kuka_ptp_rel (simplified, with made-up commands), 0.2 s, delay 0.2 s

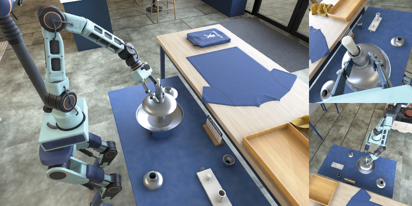R joints -51 12 -36 125 -49 37 101, 503 -12 269, 44 -45 -78, -72 -70 0, 57. Torso joints 303. Base. Camera 305 -819 991, 16 71 -68, 97 -25 -4

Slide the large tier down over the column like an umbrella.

PTP_REL {A1 0.06, A2 2.75, A3 -0.38, A4 1.06, A5 -1.54, A6 -3.10, A7 3.13}
GRIP(52.4)
